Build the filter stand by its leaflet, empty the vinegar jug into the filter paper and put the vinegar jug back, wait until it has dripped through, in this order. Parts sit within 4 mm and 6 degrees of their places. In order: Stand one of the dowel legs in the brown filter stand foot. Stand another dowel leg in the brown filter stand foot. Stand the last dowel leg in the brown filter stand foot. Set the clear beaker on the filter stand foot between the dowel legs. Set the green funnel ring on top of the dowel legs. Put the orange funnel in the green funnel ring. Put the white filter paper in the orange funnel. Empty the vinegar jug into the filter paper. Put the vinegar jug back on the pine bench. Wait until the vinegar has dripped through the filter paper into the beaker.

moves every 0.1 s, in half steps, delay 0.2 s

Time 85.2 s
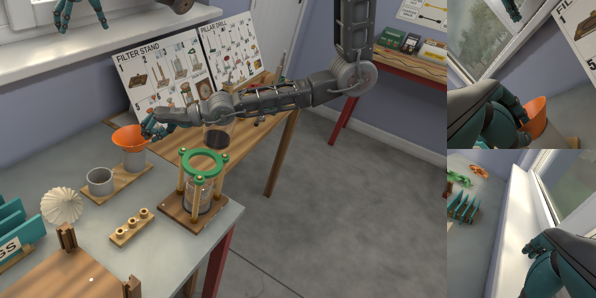C539 R410589479499600500418500443096t515488623i521606624m504606625r487607622e468582565 L465645435451587491587549499006t515465624i524444625m506444625r490460566e593582442

Lt500499500i500501500m500501500
Lt501493497i499502498m500503498r500500499
Lt501487495i498505498m499505497r500500497
Lt502484494i498507497m499507496
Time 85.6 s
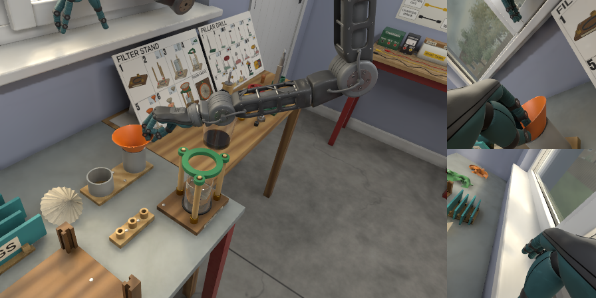C539 R410589479499600500418500443096t515488623i521606624m504606625r487607622e468582565 L465645435451587491587549499001t515463625i524447626m506447626r490460566e593582442

Lr500500497
Li499508497m500508496r500500497
hold
Lr500500497
